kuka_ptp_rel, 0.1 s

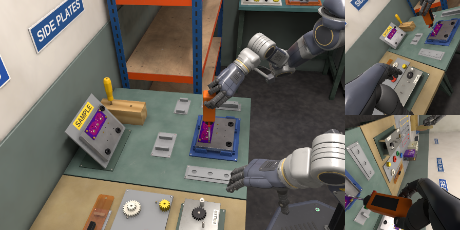R joints 70 43 -75 128 37 -71 -42, 482 -202 217, 65 -32 -69, 45 89 2, 36, tips 12 19 124, 24 69 124, 7 72 124, -11 43 56, -22 42 51. L joints 33 51 -19 99 57 -115 -29, 480 221 252, 0 0 -100, -62 78 0, 96, tips 15 12 123, 21 -106 124, 4 -106 125, -13 -107 122, -28 -104 102. Torso joints 586. Base. Camera 722 635 864, -10 -77 -63, -98 17 -6

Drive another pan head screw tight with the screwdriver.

R: GRIP(20.8)
